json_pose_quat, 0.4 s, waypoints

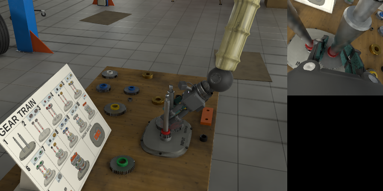R 752 -115 72, 70 -16 -70, -23 -97 -1, 50. Base. Camera 885 859 688, -3 -88 -48, -100 3 1
{"arm": {"position": [0.752, -0.115, 0.072], "rotation": [0.040, 0.915, -0.107, 0.386], "gripper": 0.050}, "base": [0.000, 0.000, 0.000]}

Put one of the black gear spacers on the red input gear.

{"arm": {"position": [0.685, -0.089, 0.104], "rotation": [0.043, 0.913, -0.115, 0.389]}}
